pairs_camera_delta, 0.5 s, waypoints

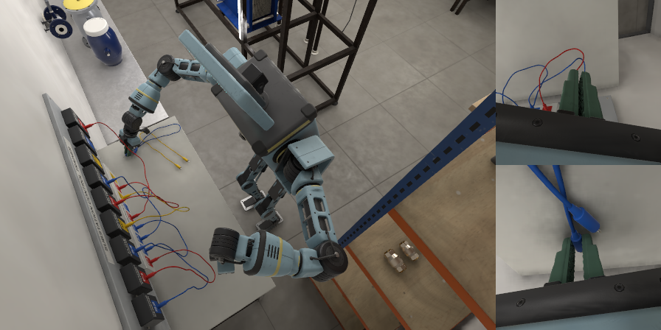R -625 -64 1550, -34 73 59, 73 60 -33, 12. L -73 305 958, -6 47 88, 11 88 -47, 3. Base. Camera 2128, -1 -47 -88

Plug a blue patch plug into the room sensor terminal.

R: position x=+88 y=-87 z=-54 rotation rx=+0.2 ry=+0.0 rz=+0.2 grip=-12 | L: position x=-1 y=+0 z=+0 grip=+3 | base forward=+0 left=+0 turn_left=+0.0
